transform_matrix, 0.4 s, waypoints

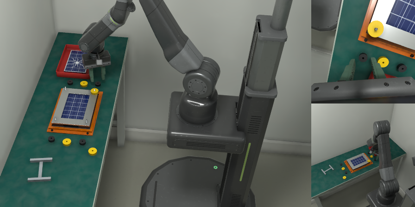R 490 -182 45, -1 0 -100, 91 40 -1, 38. Base. Camera 167 1401 1376, 3 -74 -68, -100 -8 4
matrix: -0.404 0.915 -0.006 0.490 0.915 0.404 0.000 -0.182 0.002 -0.005 -1.000 0.045; gripper: 0.038
base: 0.000 0.000 0.000

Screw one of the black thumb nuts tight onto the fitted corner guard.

matrix: -0.404 0.915 0.003 0.489 0.915 0.404 0.000 -0.181 -0.002 0.003 -1.000 0.016
